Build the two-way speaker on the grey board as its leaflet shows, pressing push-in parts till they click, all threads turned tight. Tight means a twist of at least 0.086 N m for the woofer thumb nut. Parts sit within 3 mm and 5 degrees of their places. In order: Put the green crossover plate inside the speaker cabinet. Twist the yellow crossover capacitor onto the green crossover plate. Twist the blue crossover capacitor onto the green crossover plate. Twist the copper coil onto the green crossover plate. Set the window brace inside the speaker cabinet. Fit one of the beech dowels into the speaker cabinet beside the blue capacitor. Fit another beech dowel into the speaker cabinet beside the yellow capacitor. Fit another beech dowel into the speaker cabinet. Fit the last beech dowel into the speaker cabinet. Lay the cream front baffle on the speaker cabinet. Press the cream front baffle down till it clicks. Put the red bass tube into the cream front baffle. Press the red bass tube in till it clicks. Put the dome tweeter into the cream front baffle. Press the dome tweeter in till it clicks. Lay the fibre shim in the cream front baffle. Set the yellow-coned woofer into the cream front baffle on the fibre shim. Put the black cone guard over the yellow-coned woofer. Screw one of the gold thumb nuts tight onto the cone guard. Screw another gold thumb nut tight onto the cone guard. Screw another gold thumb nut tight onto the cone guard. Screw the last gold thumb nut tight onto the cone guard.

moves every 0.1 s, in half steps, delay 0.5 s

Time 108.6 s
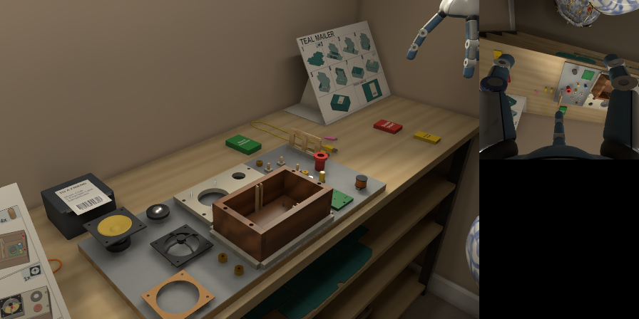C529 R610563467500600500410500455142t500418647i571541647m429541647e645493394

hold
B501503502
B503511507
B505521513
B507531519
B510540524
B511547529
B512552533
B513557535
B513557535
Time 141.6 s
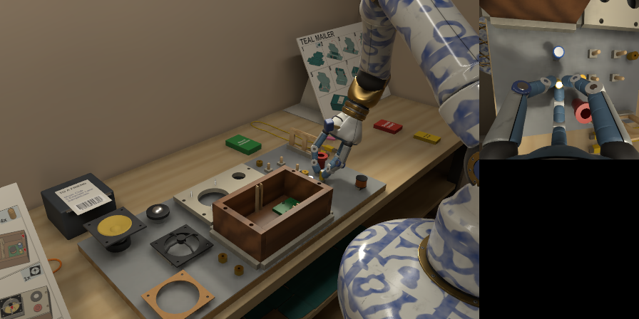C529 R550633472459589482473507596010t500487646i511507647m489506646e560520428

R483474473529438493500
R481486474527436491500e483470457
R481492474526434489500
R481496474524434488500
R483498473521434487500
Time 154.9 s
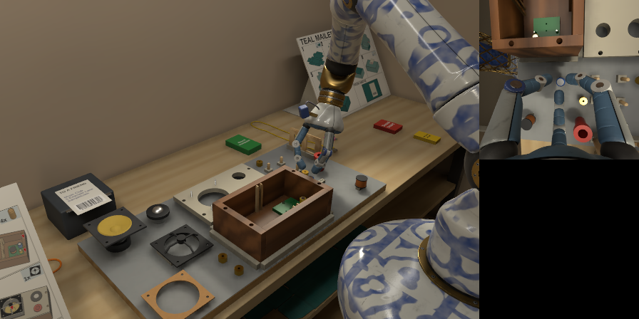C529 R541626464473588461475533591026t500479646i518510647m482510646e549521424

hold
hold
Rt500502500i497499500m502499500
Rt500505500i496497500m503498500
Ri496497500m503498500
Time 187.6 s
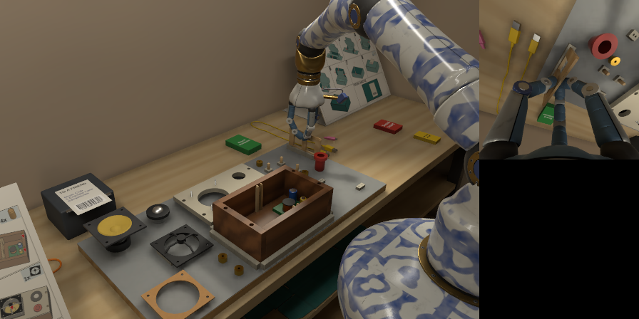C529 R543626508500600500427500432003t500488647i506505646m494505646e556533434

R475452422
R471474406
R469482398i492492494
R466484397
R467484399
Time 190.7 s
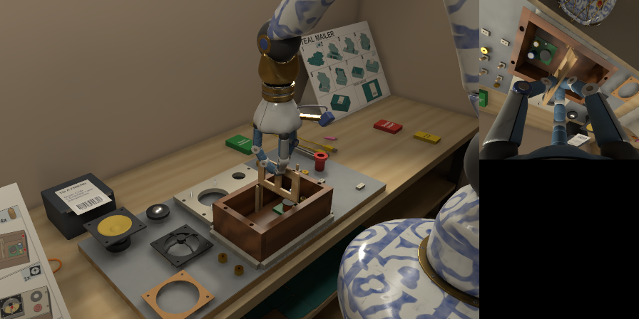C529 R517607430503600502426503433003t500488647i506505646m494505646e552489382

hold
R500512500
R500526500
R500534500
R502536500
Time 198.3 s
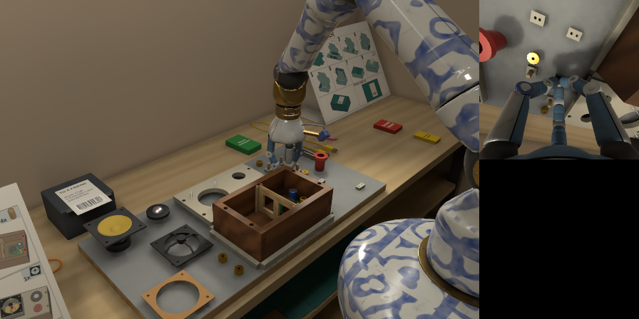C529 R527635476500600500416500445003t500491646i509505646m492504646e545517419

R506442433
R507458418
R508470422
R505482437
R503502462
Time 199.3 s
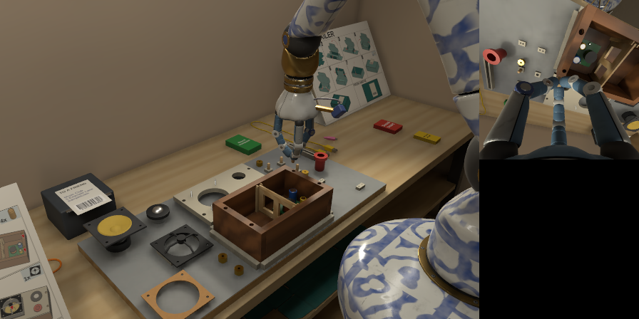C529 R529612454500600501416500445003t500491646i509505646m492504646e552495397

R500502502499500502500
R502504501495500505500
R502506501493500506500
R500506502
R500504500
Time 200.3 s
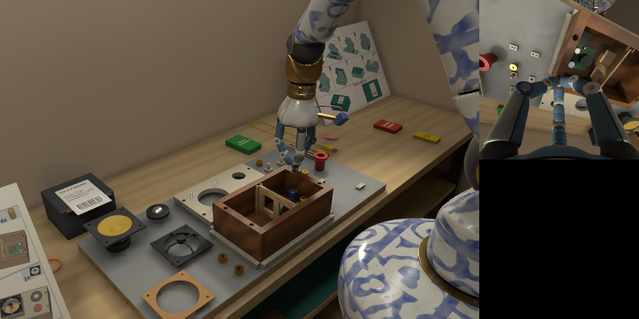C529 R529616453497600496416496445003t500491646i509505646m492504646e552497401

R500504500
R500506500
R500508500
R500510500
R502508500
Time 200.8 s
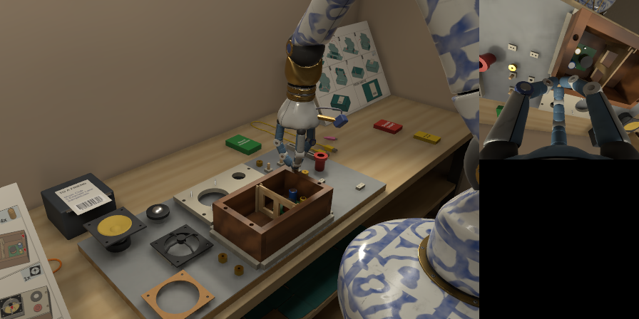C529 R529616453497600496416496445003t500490646i509505646m492504646e552497401

hold
R500500500
hold
hold
Rt500503499i496497498m505497498
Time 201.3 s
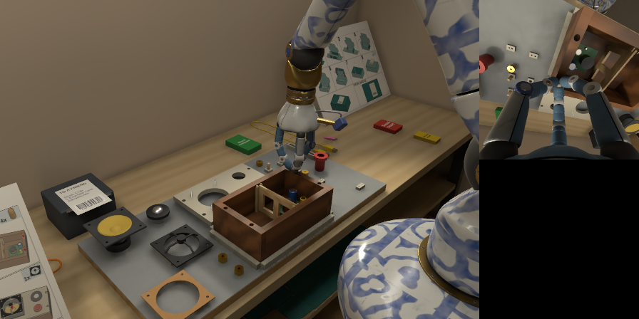C529 R529618453497600496416496445003t500490646i509505646m492504646e551498402

Rt500501500i499500500m500500501
Rt500499500i501501500m499501500
Rt500499500i501501500m498501500
Rt500498499i502501499m498501499
Rt500497500i502501500m497502500
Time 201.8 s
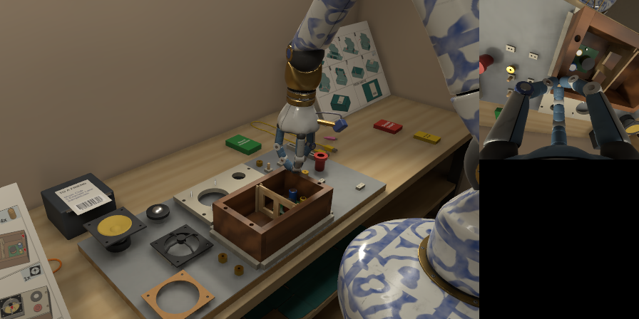C529 R529619453497600497416496445003t500490646i509505646m492504646e551498402

Ri502502500m497502500
Rt500498500m497502500
Ri501501500
hold
hold
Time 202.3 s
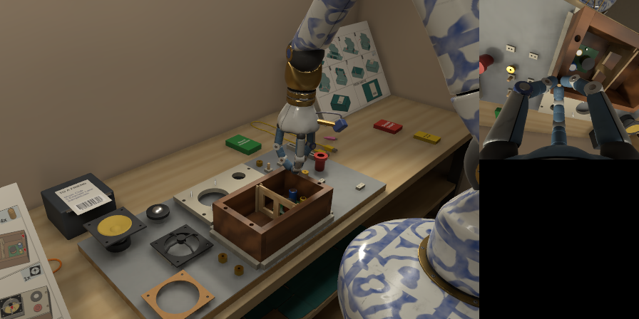C529 R529619453497600497416496445008t500488646i511506646m490505646e551498402

hold
R500492500i501500500
R500480500t500499500
R500460502
R502450510
R508480533502500500500
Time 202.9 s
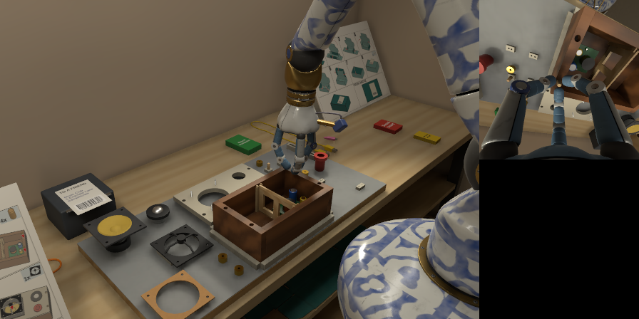C529 R529619453497600497416496445013t500486646i513507646m487507646e551498402

R512522559
R515546570501500498500
R516550572
R515550570504500499500
R516548566e487552548
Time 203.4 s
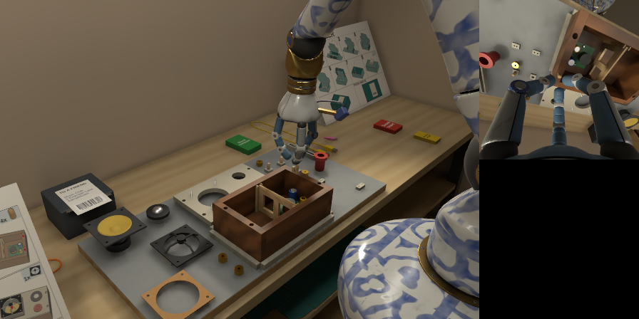C529 R529611454497600497416496445014t500485646i513507646m487507646e554496399

R514544558504500499500e490548542
R510536549
R507526535
R506516523502502500500
R503508512
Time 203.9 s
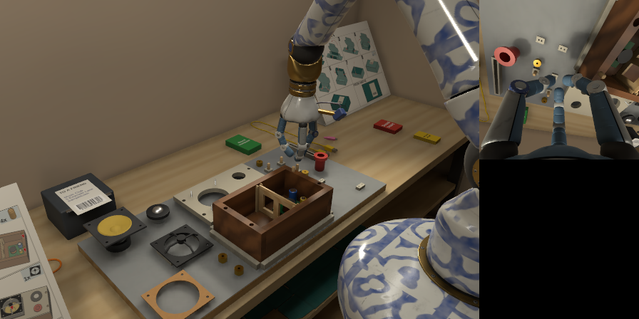C529 R533621472498600498416498445015t500485646i513507646m487507646e551507413

R501502504502500500500
R500500500
hold
hold
R500510500
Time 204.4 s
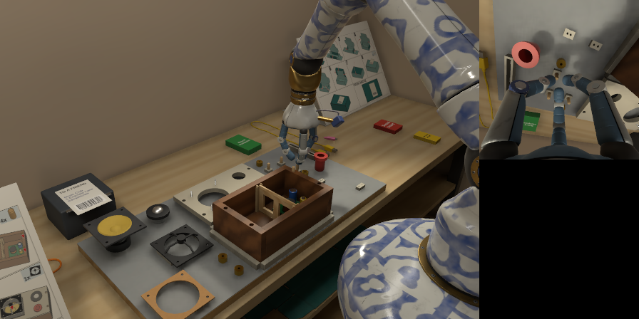C529 R536630484499600499416499446015t500485646i513507646m487507646e550517422

R500520500
R500522500
R500518500502500500500
R500510500
R500504500
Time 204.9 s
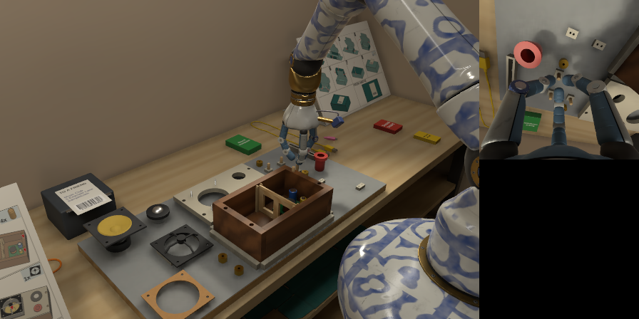C529 R536631484499600500416500446015t500485646i513507646m487507646e550518422

hold
Rt500504500i496498500m503498500
hold
Rt500504500i496498500m504498500
Rt500504500i495498500m504498500
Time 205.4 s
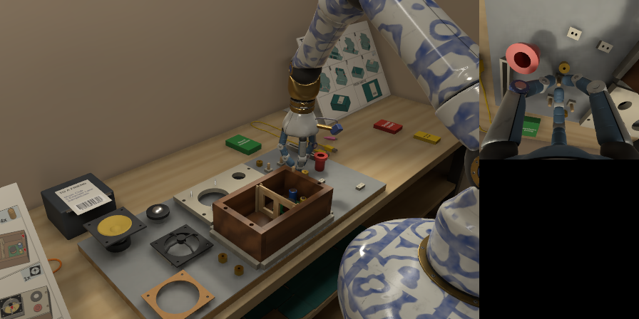C529 R536635484500600501416500446015t500485646i513507646m487507646e549520423

Rt500504500i496498500m504498500
Rt500499500i499499499m501500500
Rt500503498i495497496m505498497
Rt500506496i491495494m509495494
Rt500507496i490495494
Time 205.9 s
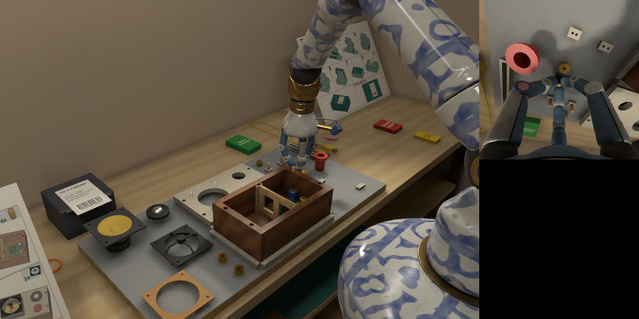C529 R536635484500600501416500446008t500488646i510506647m489506646e549520423

hold
hold
Ri491495495
hold
hold
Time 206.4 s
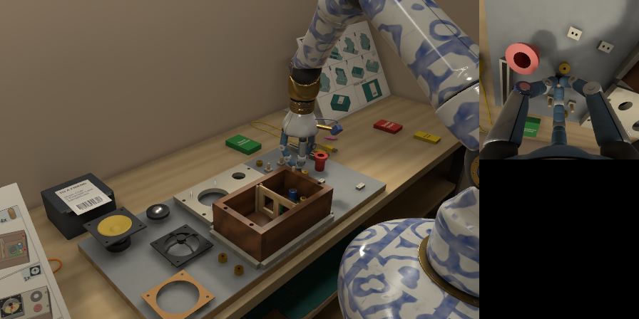C529 R536635484500600501416500446004t500490646i508504646m492505646e549520423

R500492500
R500482500
R501462498
R502444491
R504442466
R507454436
R509464418
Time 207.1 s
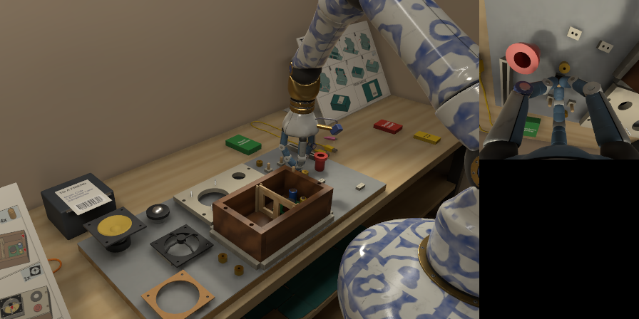C529 R536635484500600501416500446003t500490646i508504646m492505646e549520423

R510470413
R512472413
R511472411
R511472411
R510474415
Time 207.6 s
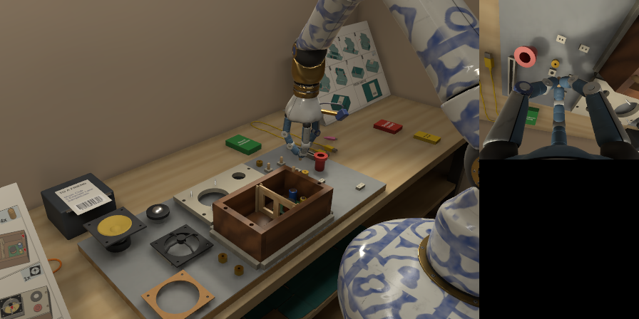C529 R537621475499600501416500446003t500490646i508504646m492505646e552505411

R509480426
R508490440
R506506466
R501516489
R500514498
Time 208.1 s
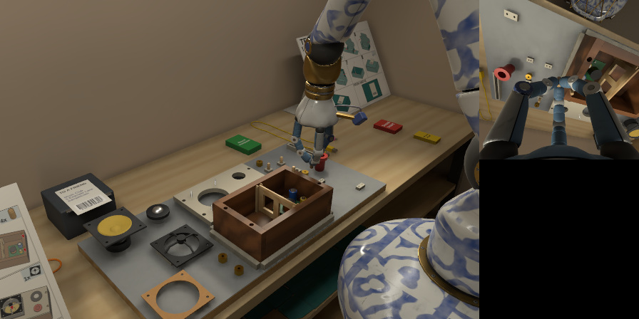C529 R539614453499600502416500446003t500490646i508504646m492505646e557494398

Re490502500
hold
Ri492495495m507494495
hold
R500504500502500501500
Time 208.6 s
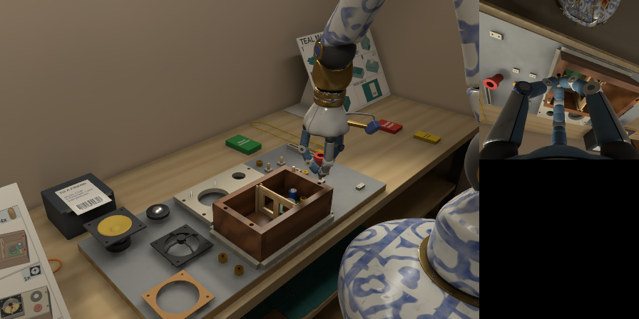C529 R541614440499600501416500446003t500490646i508504646m492505646e560489390

R500506500503500503500
R500506500
R500504502500500502500
R500504500
R500504498
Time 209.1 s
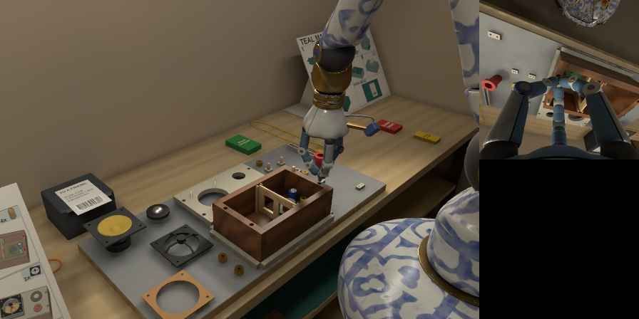C529 R541614440499600501416500446003t500490646i508504646m491504646e559489390

hold
R500502500
R500504500
R500506500
R500506500
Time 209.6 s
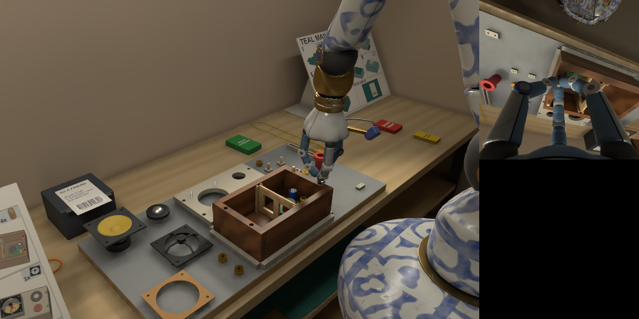C529 R541616440498600502416499446003t500490646i508504646m491504645e559490391

R500508500t500507497i492496496m508496496
R500510500
R500508500
R500504500
R500502500
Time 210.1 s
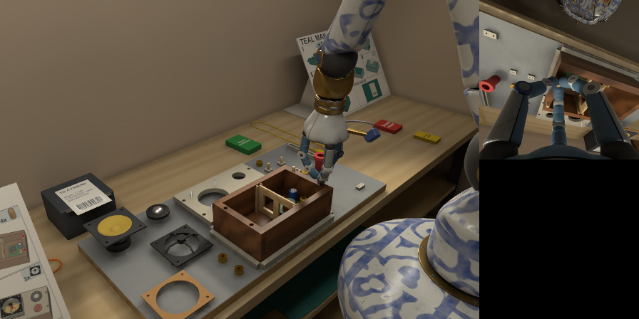C529 R541617440498600502416499446003t500490646i508504646m491504645e558490391

hold
hold
Rt500505498i494497497m506496497
Rt500502499i498499499m502499499
Rt500499500i501500500m499500500
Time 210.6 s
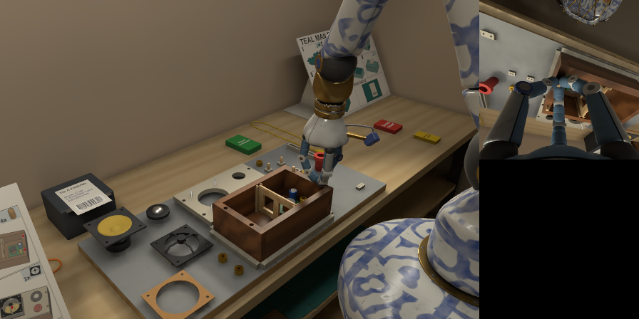C529 R541619440498600502416499446003t500490646i508504646m491504646e558491393

Rt500499500i501501500m499501500
Rt500498500i502501500m499501500
Rt500498500i502502500m498501500
Rt500498500i503502500
hold
hold
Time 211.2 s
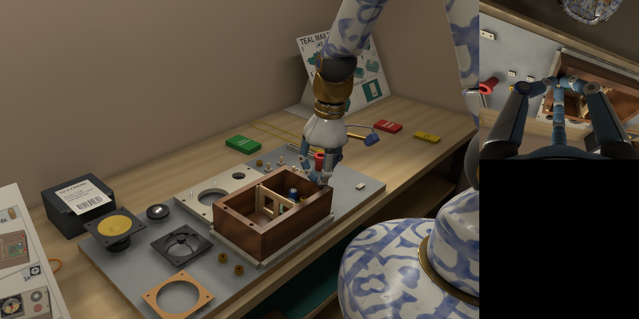C529 R541619440498600502416499446006t500489646i509504646m490505646e558491393

Ri501500500
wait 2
R500492500
R500480500
R497458505i501501501m499501500
R493442514t500499500
R479464540
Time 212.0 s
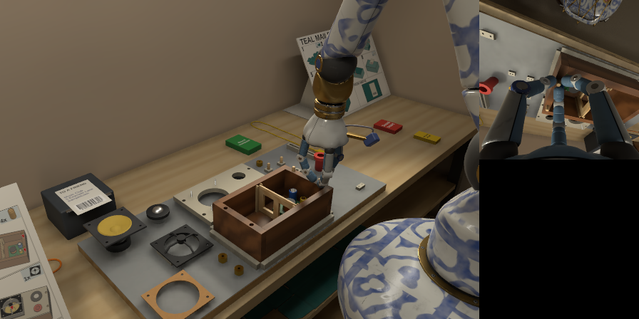C529 R541619440498600502416499446011t500486646i512506646m488506646e558491393

R463498569i501501500m499501500
R457516585498500499500t500499500
R456518583
R456518583500500500500
R456518583
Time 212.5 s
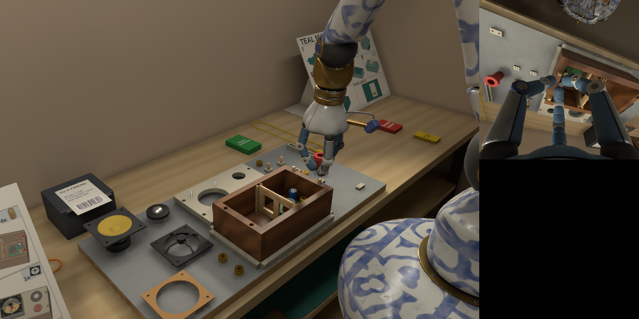C529 R540611441497600502416499446012t500486646i513507646m488506646e561488388

R457520585500500500500
R458520582e465564552
R459528578502500500500
R463538567
R478550543
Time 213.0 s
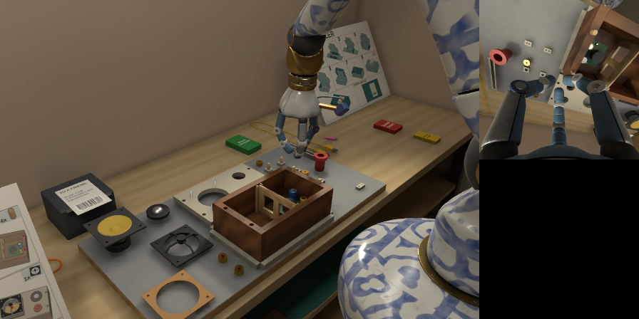C529 R528613464499600500416499445015t500485646i514507646m487507646e550502406

R492556518
R499548504
R500532500500500500500
R500514498
R500504500
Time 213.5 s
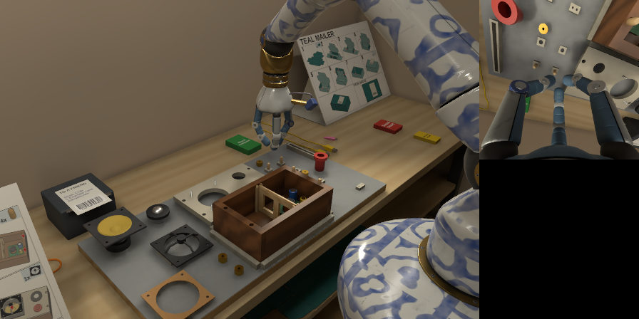C529 R518621485500600500416500445015t500484646i514507646m487507646e542520419

hold
hold
R500510500
R500520500
R500522500
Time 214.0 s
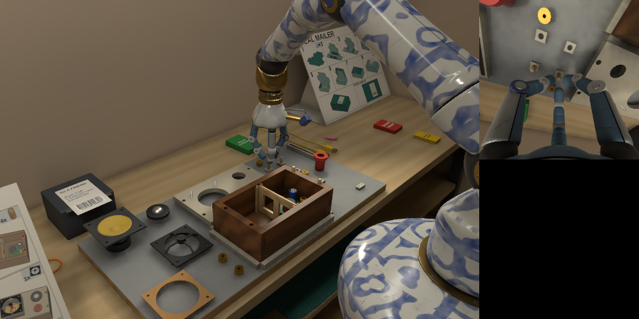C529 R517630486500600500416500445015t500484646i514507646m487507646e541524422

R500518498
R500512498
R500504500
hold
Rt500502500i498499500m502499500
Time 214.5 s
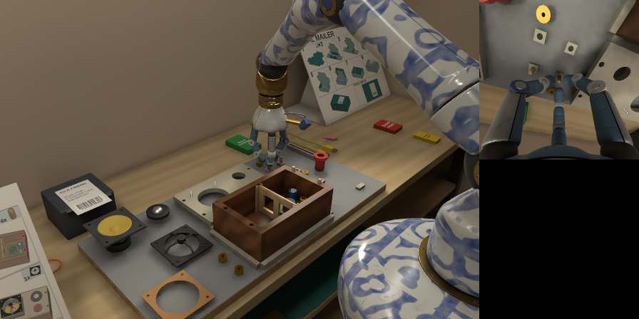C529 R517633486500600500416500445015t500484646i514507646m487507646e541525422

Rt500504500i496498500m504498500
Rt500504500
Rt500504500i496498500m504498500
Rt500504500i496498500m504498500
Rt500504500i496498500m504498500
Rt500502499i497498498m503499498
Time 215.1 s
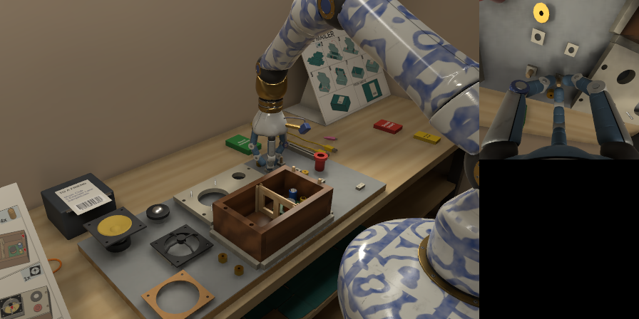C529 R517635486500600500416500445012t500486646i512507647m488507646e541527423

Rt500504497i493496495m507496495
Rt500507495i490494493m510494493
Rt500507496i491495494m509495494
Ri491496495m508495495
hold
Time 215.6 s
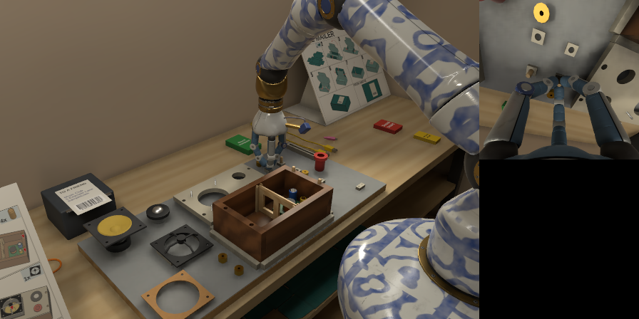C529 R517635486500600500416500445005t500490647i509505648m491505647e541527423

hold
R500492500
R500480500
R499456496
R496436484
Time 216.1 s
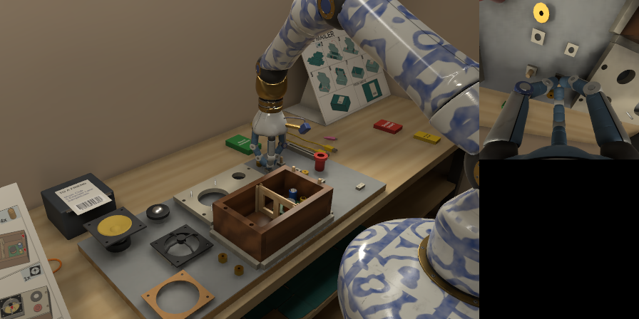C529 R517635486500600500416500445003t500490646i508505646m492504646e541527423

R484442452
R471460423500500500500
R463470408
R465474406e484452436
R465476406
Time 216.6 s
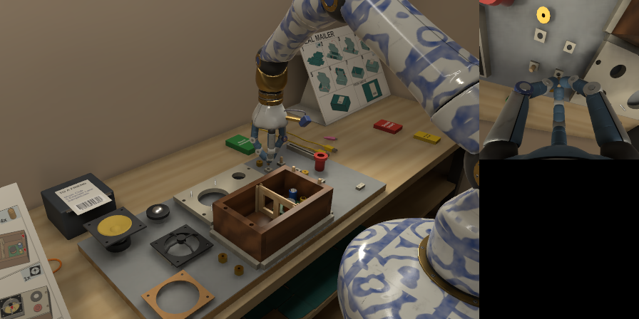C529 R517629485500600500416500445003t500490646i508505646m492504646e541524421

R463474406
R464474406
R464476406
R464476404
R464474406
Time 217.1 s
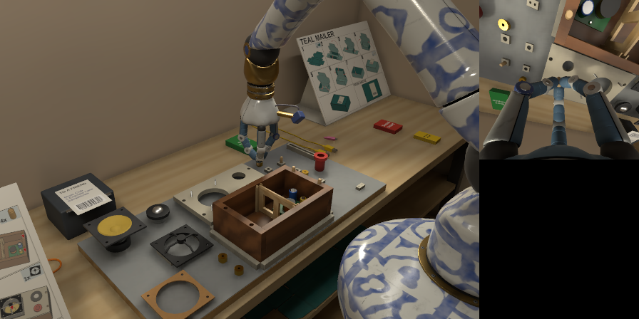C529 R509618463499600501416500445003t500490646i508505646m492504646e540509407

R464474406
R466480412
R472498429i492495496
R482518451
R490528476
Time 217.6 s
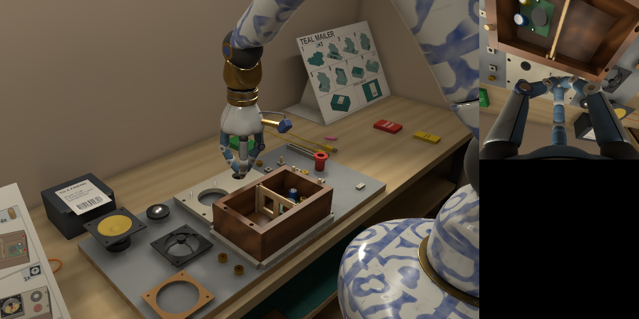C529 R499612437500600501416500446003t500490646i508505646m492504646e539498390

R497526495
R500516500
hold
hold
hold
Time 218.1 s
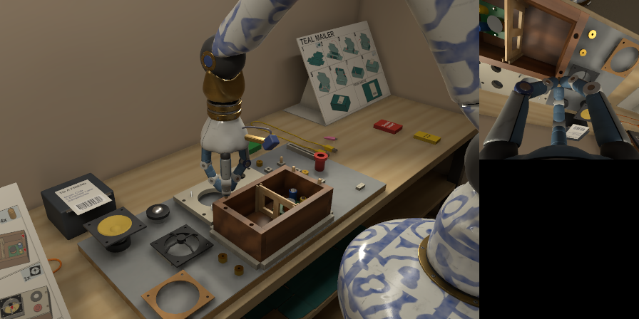C529 R491612418500600500416500445003t500490646i509504646m492504646e538495380

R500500502498500500500
R500504502494500501500
R500506502492500502500e494506508
R500506502e495506503
R502504500
R502504500
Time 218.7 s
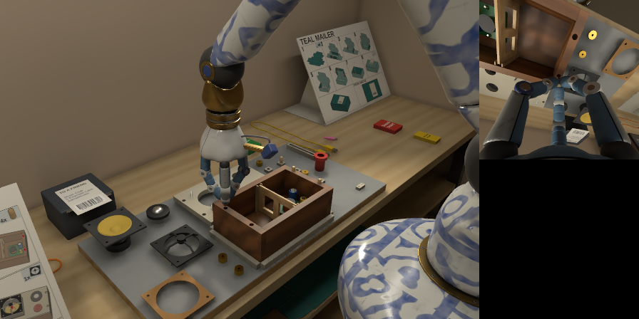C529 R491614418500600500416500445003t500490646i509504646m492504646e537496381

hold
R500502500
R500502500
R500504500
R500506500
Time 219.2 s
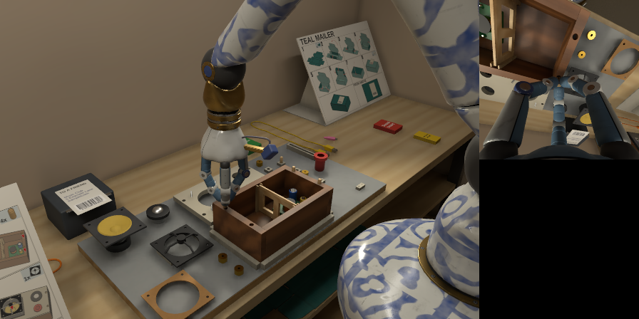C529 R491616418499600496416497446003t500490646i509504646m492504646e536497382

R500508500
R500508500
R500508500
R500508500
Ri491495495m507496496
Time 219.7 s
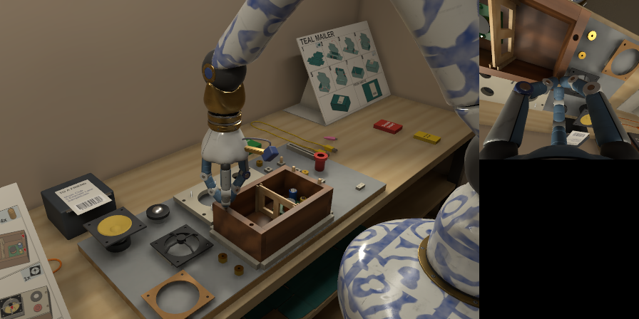C529 R491617418499600496416497446003t500490646i509504646m492504646e536498382

hold
hold
Rt500503498i496497497m504498498
Rt500499500i500499500m500499500
Ri501501500m499500500
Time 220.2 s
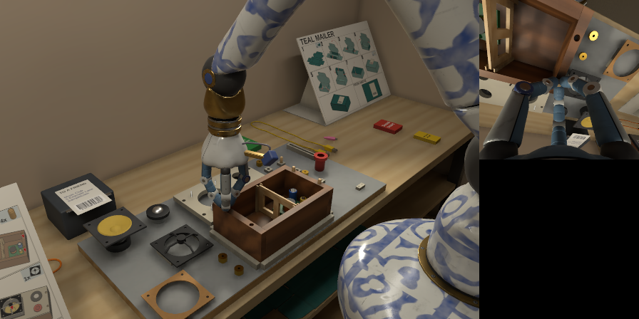C529 R491619418499600496416497446003t500490646i509504646m492504646e535499383

Rt500499500i501501500m499501500
Rt500498500i502502500m498502500
Rt500497500m498502500
Rt500498500i502501500m498501500
Ri502501500m498501500
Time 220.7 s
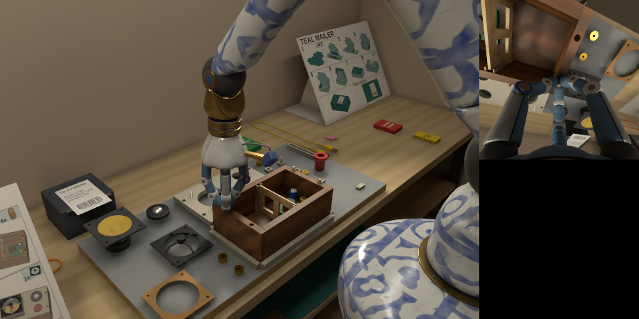C529 R491619418499600496416497446006t500489646i510505647m491505646e535499383

hold
Ri501501500
hold
hold
R500490500
R502480501
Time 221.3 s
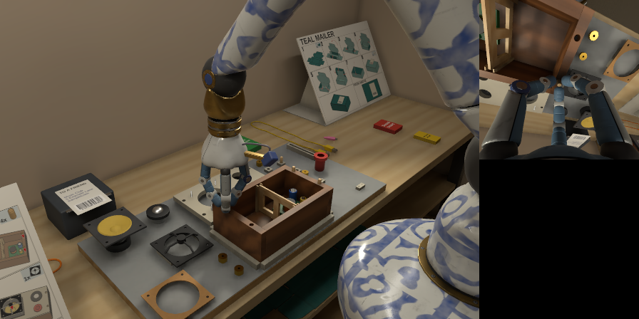C529 R491619418499600496416497446013t500486646i513507646m488507646e535499383

R508472517500502498500t500499500
R515468535500506498500m499501500
R527482561500512500500
R538502579502516500500
R540514589502518500500
R538514589502518500500
R540512587502516500500
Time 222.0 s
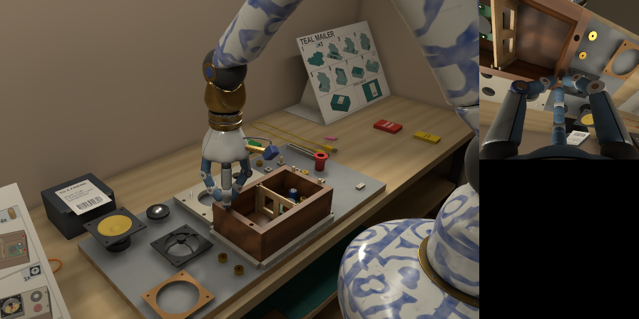C529 R492614420499600496415497447013t500486646i513507646m488507646e538497383

R542512587502516500500
R542512588502518500500e496528544
R541512591502518500500
R540514589502518500500
R543514590504518499500
